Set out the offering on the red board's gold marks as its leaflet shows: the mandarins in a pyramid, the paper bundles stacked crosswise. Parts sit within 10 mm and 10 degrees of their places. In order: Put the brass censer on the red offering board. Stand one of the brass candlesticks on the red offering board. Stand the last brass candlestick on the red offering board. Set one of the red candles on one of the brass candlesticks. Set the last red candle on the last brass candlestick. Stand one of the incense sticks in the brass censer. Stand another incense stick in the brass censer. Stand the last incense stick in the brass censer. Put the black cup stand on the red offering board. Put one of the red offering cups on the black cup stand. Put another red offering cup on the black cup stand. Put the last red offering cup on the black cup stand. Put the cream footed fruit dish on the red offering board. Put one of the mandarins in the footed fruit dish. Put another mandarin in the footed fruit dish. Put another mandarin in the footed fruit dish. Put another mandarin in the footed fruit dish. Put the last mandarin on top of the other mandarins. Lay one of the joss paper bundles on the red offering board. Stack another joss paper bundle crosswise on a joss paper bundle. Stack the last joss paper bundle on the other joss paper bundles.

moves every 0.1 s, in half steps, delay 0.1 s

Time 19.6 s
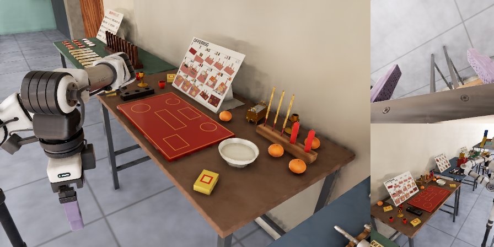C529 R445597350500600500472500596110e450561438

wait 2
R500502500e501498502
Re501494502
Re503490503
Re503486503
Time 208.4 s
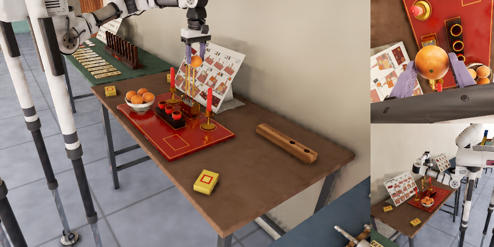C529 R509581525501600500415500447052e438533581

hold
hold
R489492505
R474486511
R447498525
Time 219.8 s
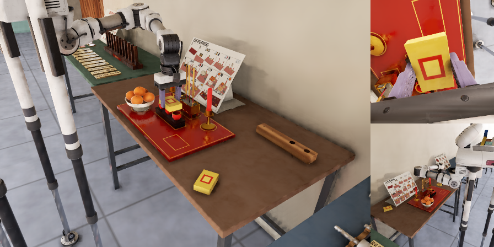C529 R485616492500600500414500449054e448545576

R523584448499496498500
R516594467498496499500
R509596481
R502580493
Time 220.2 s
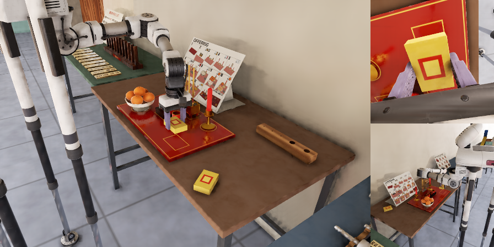C529 R490634482500600499416500446054e457554565

R499556498
R501528502
hold
hold
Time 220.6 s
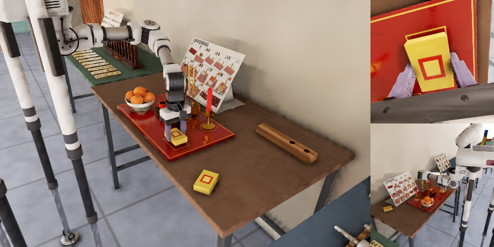C529 R490644481501600499416500446054e459561563

hold
R500508500502498501500
R500516500
R500518500
R500516500500500500518
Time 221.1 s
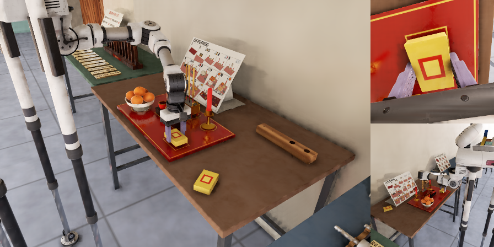C529 R490645481500600500416500445054e459562562

R500510500e498516501
R500506500e497514503
Re499502502
R500500500
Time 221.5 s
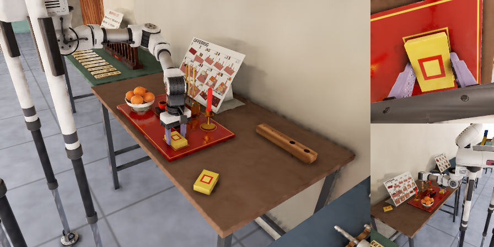C529 R490648481500600500416500445061e459565562

hold
hold
hold
hold
R500482500
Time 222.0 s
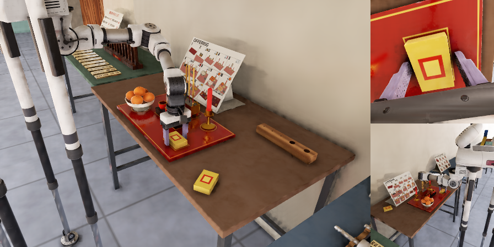C529 R490648481500600500416500445072e459564562

R500458500
R499430502
R494410508500502500508
R490400517501506502500
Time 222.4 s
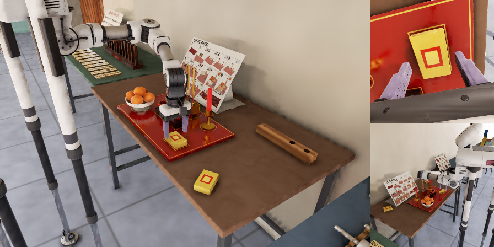C529 R490637482500600500416500446072e459560563

R483402528503508503500
R475414544503506503500
R466428557503506503500
R459446570503508503500
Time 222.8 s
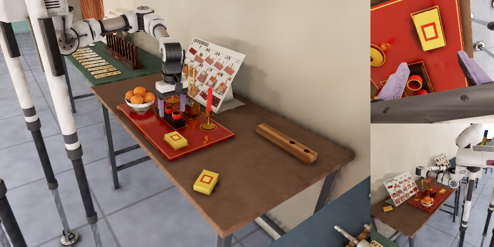C529 R486618489499600501414500450080e454548569

R454462579505508503500
R448480587505506503500
R445492592505506503500e414494570
R444500595502508501500
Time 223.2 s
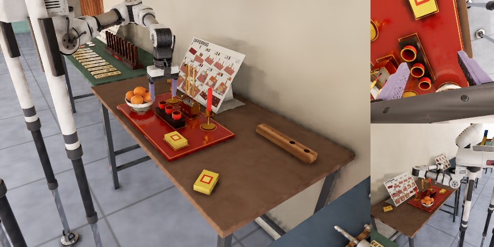C529 R476611506498600504411500454080e440542582

R444504595502508501500
R444506597505508503500
R444506597505508503500
R444506597505508503500
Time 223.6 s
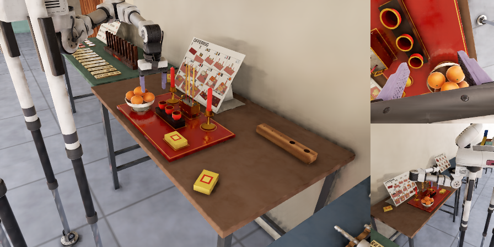C529 R464612527498600507408500460080e419541596

R446506596505508503500
R450506597505508503500
R456506602505508503500e385502512
R463506606505506503500e388506507
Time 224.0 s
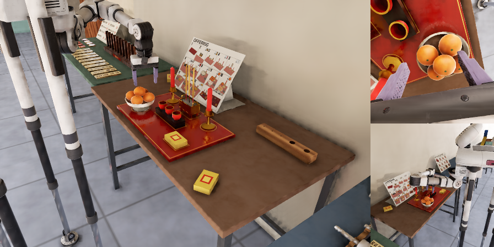C529 R453613547497599510406500465080e394541602

R472506608502506501500
R485506608504508501500
R495506609504508501500
R506506610505508503500
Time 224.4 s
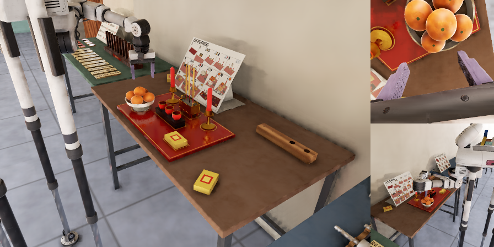C529 R449614570496599513404500471080e373542603

R514506610505508503500
R524506608504508501500
R534506607504508501500
R540506605506508500500
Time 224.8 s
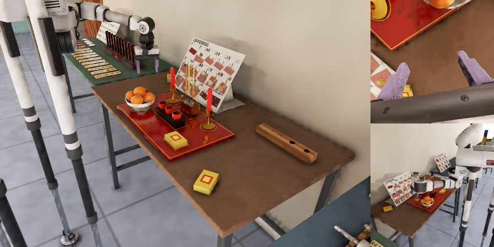C529 R452615593496599515403500476080e367542602

R541504603506508500500
R543504602504508499500
R543504602504508499500
R543506602506508500500
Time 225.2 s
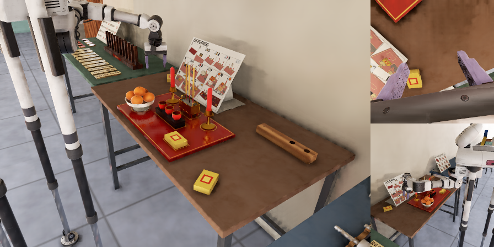C529 R461616615497598518402500482080e373544603

R543508602506508500500
R545508602504508501500
R543512602504508499500
R543520600506508498500
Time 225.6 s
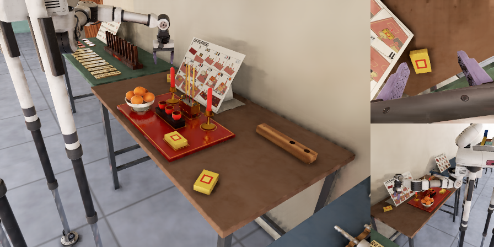C529 R470618637497598521401499488080e383547604

R541528594506508498500
R535540573506506500500
R524556549504506501500
R514574527504506499500
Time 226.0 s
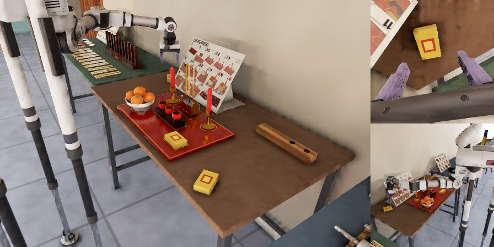C529 R477625654498597524400499492080e396553604

R506586515504504499500
R503576510
R502554508
R501526504
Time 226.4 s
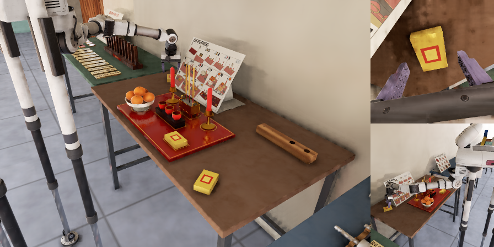C529 R478640658498597526400500495080e401562603

hold
hold
hold
R502518506
R501534510500502500460
